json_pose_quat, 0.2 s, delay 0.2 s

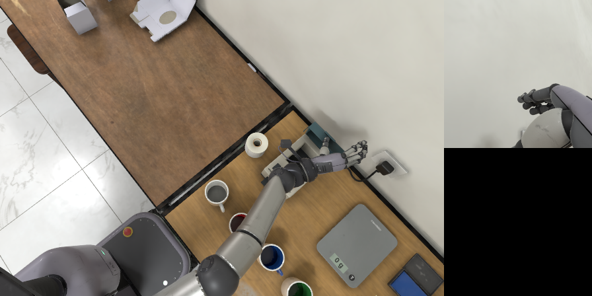R 804 -177 248, 93 15 -34, 34 -71 62, 81, tips 14 -11 103, 18 89 104, 3 90 105, -11 90 102. Camera 394 -137 1018, 18 20 -96, 76 -65 1
{"arm": {"position": [0.804, -0.177, 0.248], "rotation": [0.160, 0.742, 0.348, 0.550], "gripper": 0.081, "thumb": [0.014, -0.011, 0.103], "index": [0.018, 0.089, 0.104], "middle": [0.003, 0.090, 0.105], "ring": [-0.011, 0.090, 0.102]}}

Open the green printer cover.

{"arm": {"position": [0.837, -0.175, 0.252], "rotation": [0.180, 0.720, 0.368, 0.560], "thumb": [0.012, -0.010, 0.102]}}
